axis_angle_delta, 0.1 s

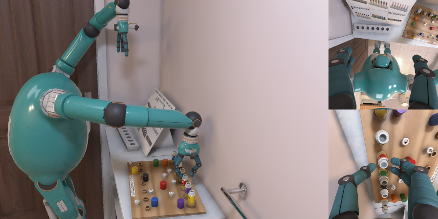R 489 -509 89, -6 1 -100, -99 16 6, 32, tips 0 -25 146, 12 24 147, -12 24 147. L 340 -4 528, 0 0 -100, 0 -100 0, 126, tips 0 75 145, 12 -74 147, -12 -74 147. Base. Camera 30 -1487 723, 32 89 -32, 94 -33 3

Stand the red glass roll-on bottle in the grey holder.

right position: 0.0 0.0 -1.9; rotation: 0.97 -0.23 0.00 0.5; gripper: 3.2; thumb: 0.0 0.1 0.0; index: 0.0 0.1 0.0; middle: 0.0 0.1 0.0
left position: 0.0 0.0 0.0
base: 0.0 0.0 0.0
